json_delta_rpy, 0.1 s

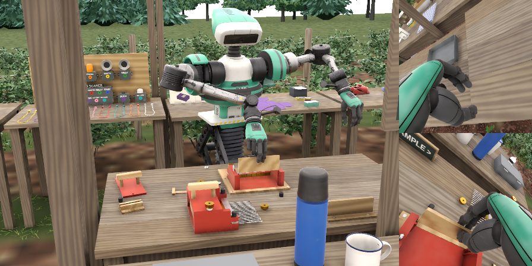R 574 -161 965, 6 -3 -100, 95 -29 7, 1, tips 15 37 124, 23 52 125, 6 53 125, -10 43 56, -22 42 51. L 432 378 1008, 0 2 -100, -100 -8 0, 32, tips 15 -23 124, 24 -70 126, 6 -70 125, -10 -40 66, -21 -39 59. Base. Camera 1879 -911 1505, -90 35 -28, 37 93 -3

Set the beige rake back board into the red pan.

{"right": {"position": {"x": 1.1, "y": -0.3, "z": -2.4}, "grip": 0.00}}
